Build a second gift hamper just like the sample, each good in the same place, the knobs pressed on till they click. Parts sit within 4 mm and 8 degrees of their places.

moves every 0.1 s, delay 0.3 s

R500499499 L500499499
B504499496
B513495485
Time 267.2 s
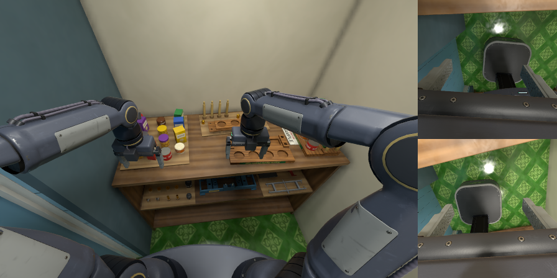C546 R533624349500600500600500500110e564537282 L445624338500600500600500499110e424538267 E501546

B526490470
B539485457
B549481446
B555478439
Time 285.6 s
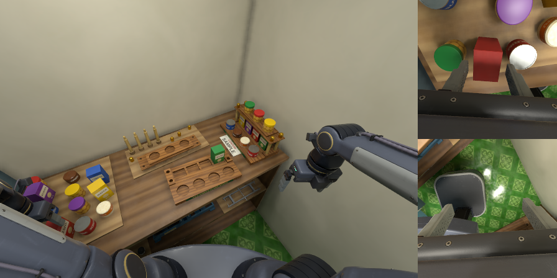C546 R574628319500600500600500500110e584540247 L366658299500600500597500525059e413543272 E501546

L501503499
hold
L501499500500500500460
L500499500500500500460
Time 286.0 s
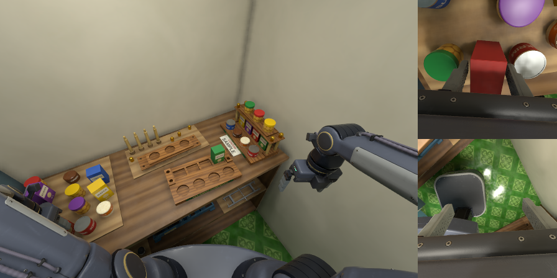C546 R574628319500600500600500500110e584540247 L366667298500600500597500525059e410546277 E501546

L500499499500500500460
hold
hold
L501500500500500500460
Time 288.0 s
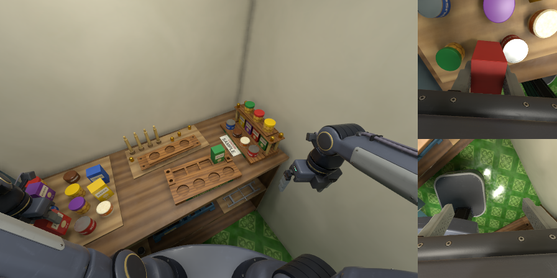C546 R574628319500600500600500500110e584540247 L371651301500600500599500511042e418540266 E501546

L549501529500513499500
L550500529500513500500
L549501529501513500500
L550501529501514499500
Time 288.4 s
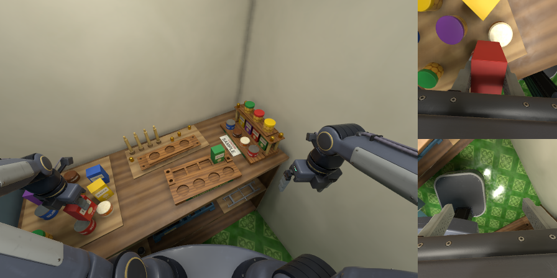C546 R574628319500600500600500500110e584540247 L390650314500600500600500492042e420539264 E501546

L550501529500514499500
L549500529500513500500
L549500530500513500500
L550501530501513499500
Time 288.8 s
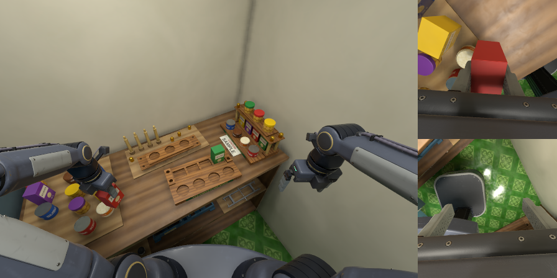C546 R574628319500600500600500500110e584540247 L411650326500600500596500473042e421539269 E501546

L548501529501513499500
L549501529500513499500
L549500529500513500500
L549500529500514500500
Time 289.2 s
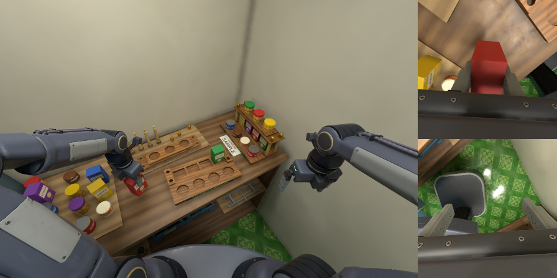C546 R574628319500600500600500500110e584540247 L431651339499600500589500455042e423541280 E501546

L549500528501514500500
L548501528501513499500
L549501529501513499500
L549501529500513500500
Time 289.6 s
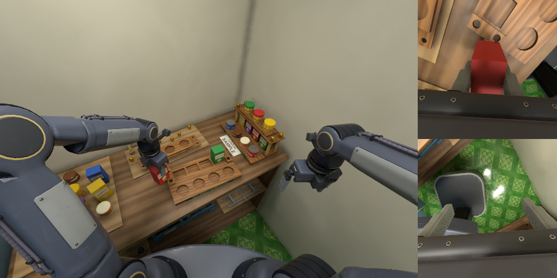C546 R574628319500600500600500500110e584540247 L452651351499600499579500439042e430544294 E501546

L549500529500513500500
L549500529501513500500
L548502528501513499500
L541509524501513499500
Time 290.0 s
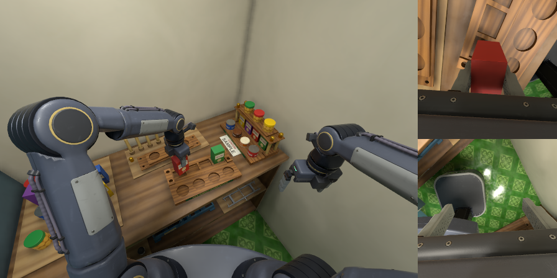C546 R574628319500600500600500500110e584540247 L472652364500600499566500425042e439550307 E501546

L533517520500512500500
L518521511500508500500
L507520504501505500500
L499512499
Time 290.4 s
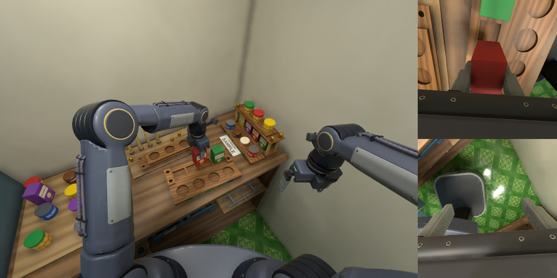C546 R574628319500600500600500500110e584540247 L491654375500600500551500414042e451559319 E501546

L498504498
hold
hold
hold
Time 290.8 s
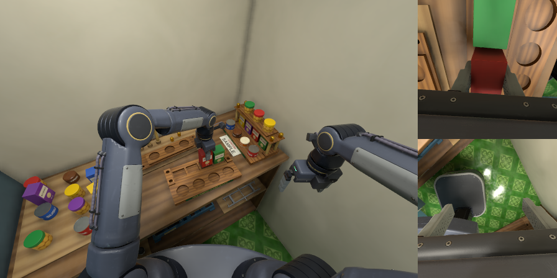C546 R574628319500600500600500500110e584540246 L496661378499600500543500410042e455565323 E501546

hold
L498499499
L498499498
hold
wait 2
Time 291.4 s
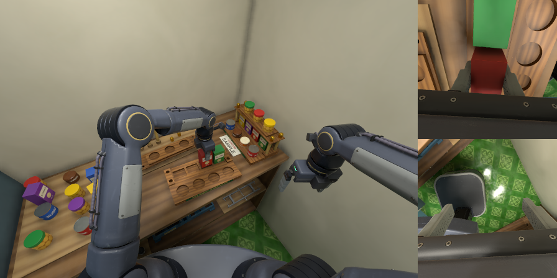C546 R574628319500600500600500500110e584540247 L496661378500600500543500410042e455565323 E501546

hold
L500501499
L500503499
L499504499
L499505499
L499505499
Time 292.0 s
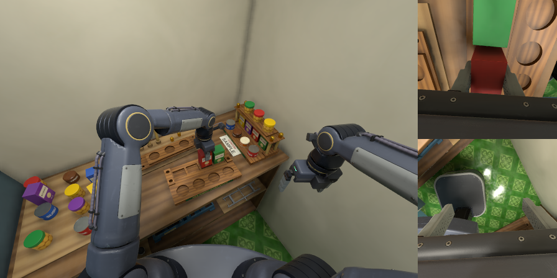C546 R574628319500600500600500500110e584540247 L496662378500600500543500410042e455565323 E501546

L499505499
L499505500
L499505499
hold
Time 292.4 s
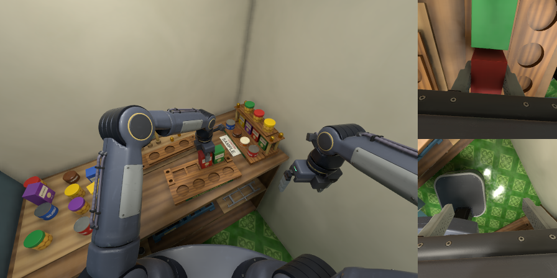C546 R574628319500600500600500500110e584540247 L496664378499600500543500410042e455566324 E501546

hold
hold
L500500499500500500510
hold
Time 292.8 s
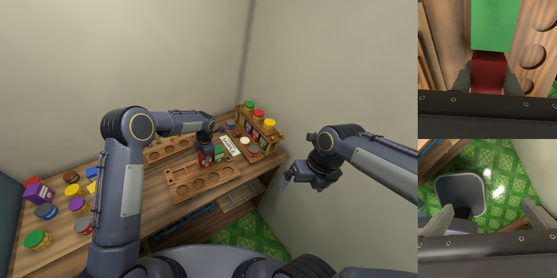C546 R574628319500600500600500500110e584540247 L496666378500600500543500410042e455567325 E501546

hold
hold
L499494500
L499485499
L499471499500498500507
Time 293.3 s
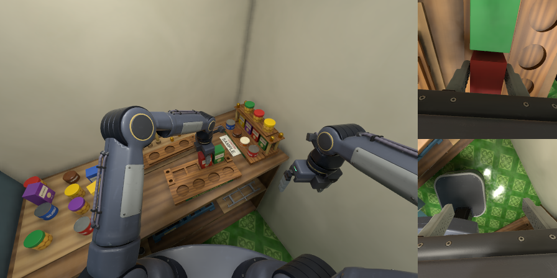C546 R574628319500600500600500500110e584540247 L496666378500600500543500410052e455567325 E501546

L499457499500494500500
L489454496500490500500
L472463492500489500500
L455477488500488500500
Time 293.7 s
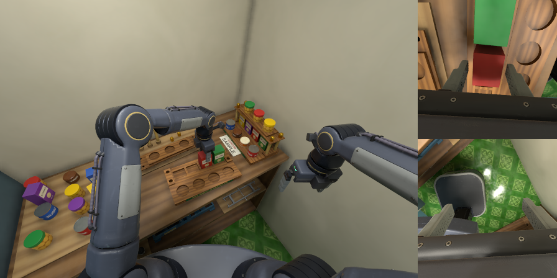C546 R574628319500600500600500500110e584540247 L496658378500600500545500411059e454564323 E501546

L446491486499488499500
L444498485499488499500
L443500485500488500500
L443500484500488501500
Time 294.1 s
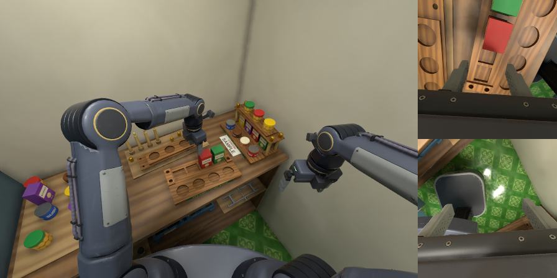C546 R574628319500600500600500500110e584540247 L483645375500600500559500419059e447555314 E501546

L444500484500489500500
L443500484500488500500
L444500484500488500500
L443501485500488501500
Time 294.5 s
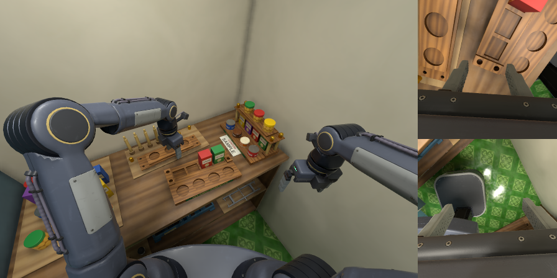C546 R574628319500600500600500500110e584540247 L460645369500600500572500431059e435550306 E501546

L445500485500489500500
L444500484499489500500
L443500484500488500500
L445500485500488501500
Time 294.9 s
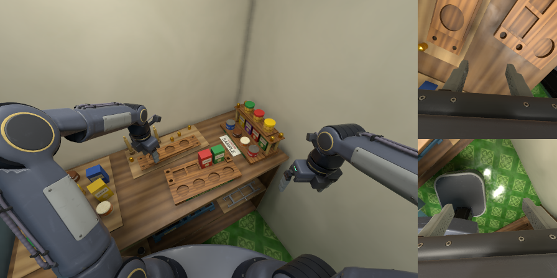C546 R574628319500600500600500500110e584540247 L437646363500600500583500444059e427547297 E501546

L445500485500488501500
L445500485500489500500
L444501485500489500500
L445500485500488500500
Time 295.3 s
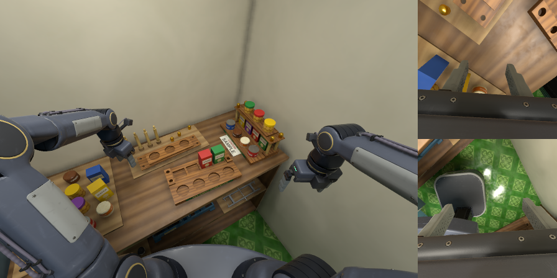C546 R574628319500600500600500500110e584540247 L413646356500600500591500459059e420546290 E501546

L444500484500488500500
L445500484500488500500
L444501484500488501500
L445501485500489501500
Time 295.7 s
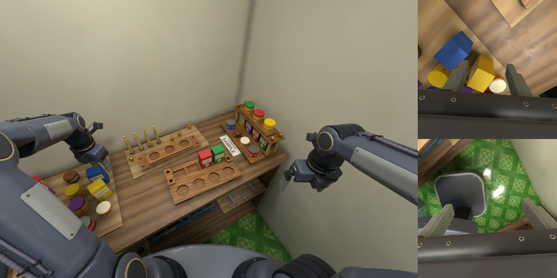C546 R574628319500600500600500500110e584540247 L390646350501600500597499475059e415547288 E501546

L444500485500489501500
L443500484500488500500
L445500484500488500500
L445500484500488501500
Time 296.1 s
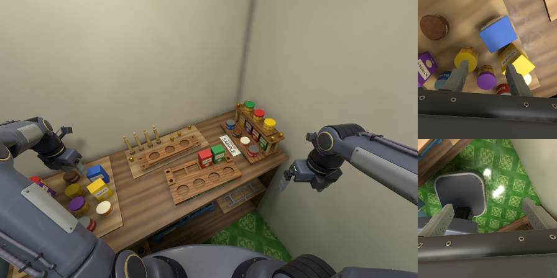C546 R574628319500600500600500500110e584540247 L366647344500600500600500491059e409551289 E501546

L444500485500488501500
L446503486500489500500
L449507485500489500500
L462513488501490501500
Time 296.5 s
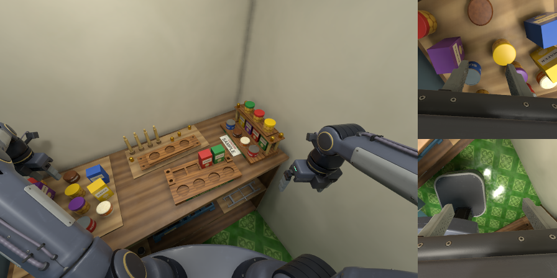C546 R574628319500600500600500500110e584540247 L343647338500600500600500509059e401559291 E501546

L480517493501493501500
L494515498500496501500
hold
L501500499
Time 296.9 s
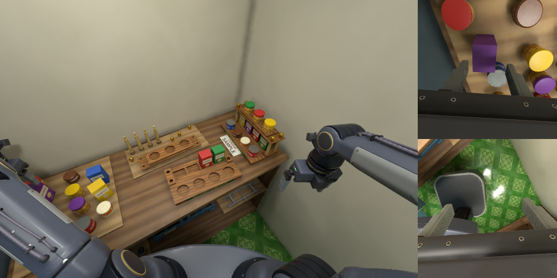C546 R574628319500600500600500500110e585540247 L325651333501600500597499524059e391572294 E501546

hold
hold
hold
hold
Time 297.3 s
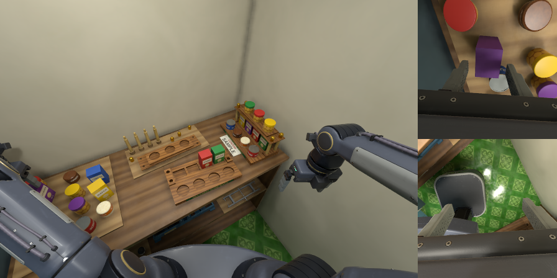C546 R574628319500600500600500500110e584540247 L324654332500600499597500526059e389575295 E501546

L502499500
hold
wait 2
L501503498
L501509498
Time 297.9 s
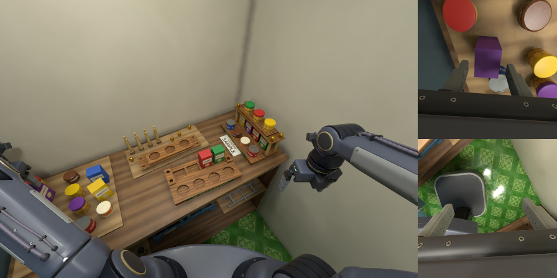C546 R574628319500600500600500500110e584540247 L324654333500600499597500526059e389574295 E501546

L501517498
L501523499
L501523499
L501519499
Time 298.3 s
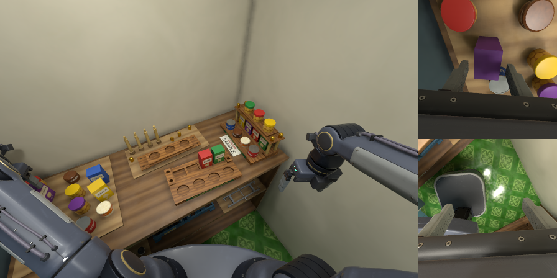C546 R574628319500600500600500500110e584540247 L324657333500600499597500526059e389575295 E501546

L501509499
hold
L501499500
L501499500501500500460
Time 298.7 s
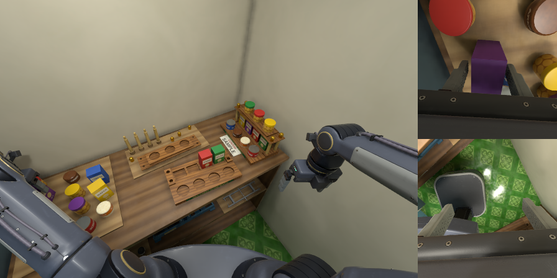C546 R574628319500600500600500500110e584540247 L324666332500600499597500526059e387578296 E501546

L501499499501500500460
L501498498500500500460
L501498499500500500460
L501499500500500500490
L501499499500500500490
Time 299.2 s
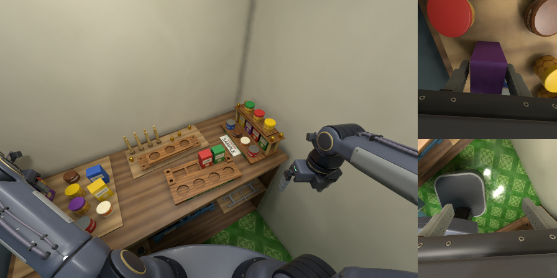C546 R574628319500600500600500500110e584540247 L324667333500600500597500526049e387579296 E501546

L501499499500500500490
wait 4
L501489499500501500500
L501478499500503500500
L500461499500506500500
L502450499500509500500
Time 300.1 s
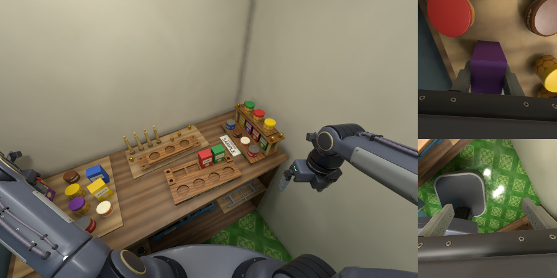C546 R574628319500600500600500500110e584540247 L324667333500600500597500526043e387579296 E501546

L508443501500511500500
L517447503500512500500
L532461506500512500500
L546477510500511500500
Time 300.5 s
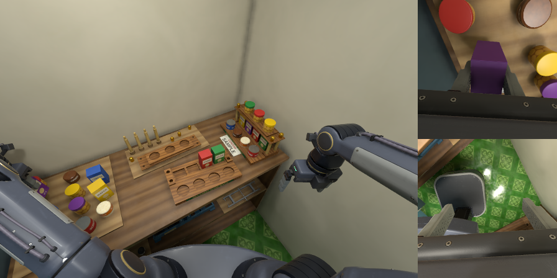C546 R574628319500600500600500500110e585540247 L324653332500600500598500518043e389574294 E501546

L554489512500511500500
L557497513500512500500
L557501512500512499500
L558501512500512499500
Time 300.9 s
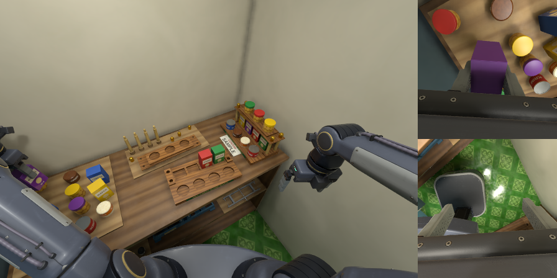C546 R574628319500600500600500500110e584540247 L336637336500600500600500501043e398561290 E501546

L558501512500512500500
L558502513500511500500
L557502513500511499500
L557501513500512499500
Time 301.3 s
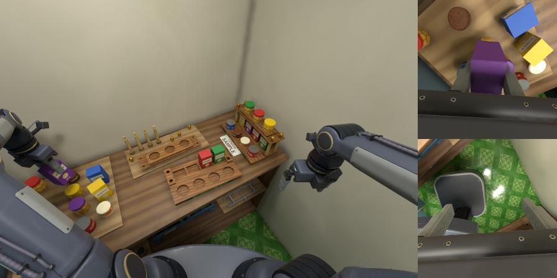C546 R574628319500600500600500500110e584540247 L359637341500600500599500484043e408551286 E501546

L558501512500512500500
L558501512500512500500
L557502513500512500500
L556502513500511499500
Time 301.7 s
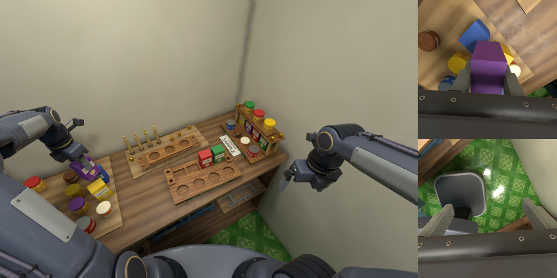C546 R574628319500600500600500500110e584540247 L383638347500600500595500467043e414546283 E501546

L556502512500511499500
L557502512500512499500
L557501513501512500500
L557501513501512500500
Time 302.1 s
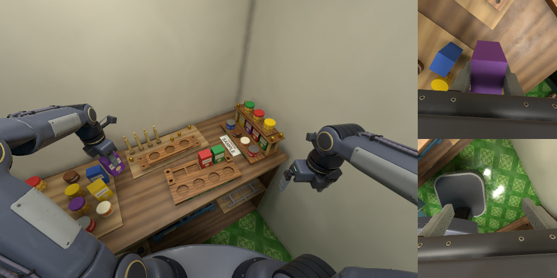C546 R574628319500600500600500500110e584540247 L407639353500600500588500452043e418544284 E501546

L557502512500512500500
L555502512500511500500
L557502513500511499500
L556501513500512499500
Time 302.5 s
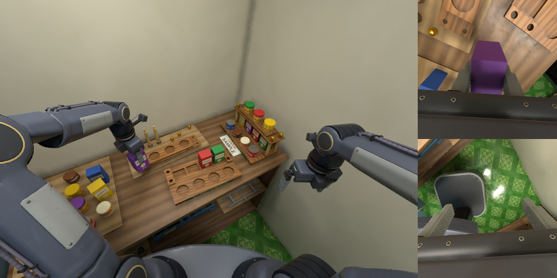C546 R574628319500600500600500500110e584540247 L431640359500600500578500437043e423545290 E501546

L556502512500512500500
L557503513501512500500
L554507512501511500500
L550514511500512499500
